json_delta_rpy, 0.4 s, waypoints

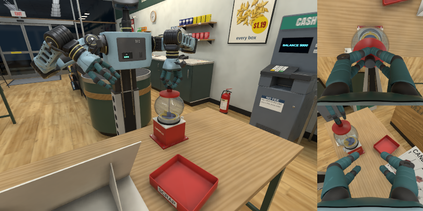R 514 -261 386, 36 64 -68, 87 -49 0, 46, tips 19 -31 131, 19 31 131, -19 31 131, -19 -31 131. L 509 28 319, 0 0 -100, -1 -100 0, 0, tips 19 7 127, 19 -4 126, -19 -20 131, -19 19 131. Base. Camera 1100 -417 519, -78 49 -38, 53 85 -1

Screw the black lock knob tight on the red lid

{"right": {"position": {"x": 0.0, "y": 0.2, "z": 0.1}, "thumb": {"thumb_x": 0.0, "thumb_y": -0.1, "thumb_z": 0.0}, "index": {"index_x": 0.0, "index_y": 0.3, "index_z": 0.0}, "middle": {"middle_x": 0.0, "middle_y": -0.3, "middle_z": 0.0}, "ring": {"ring_x": 0.0, "ring_y": 0.3, "ring_z": 0.0}}, "left": {"position": {"x": -7.9, "y": -15.0, "z": -0.5}, "rotation": {"roll": 0.1, "pitch": -0.2, "yaw": -54.8}, "thumb": {"thumb_x": 0.0, "thumb_y": -8.3, "thumb_z": -3.9}, "index": {"index_x": 0.0, "index_y": 12.8, "index_z": -7.0}, "middle": {"middle_x": 0.0, "middle_y": 28.0, "middle_z": -12.8}, "ring": {"ring_x": 0.0, "ring_y": -27.3, "ring_z": -12.8}}, "base": {"forward": -0.1, "left": 0.1, "turn_left": 0.0}}
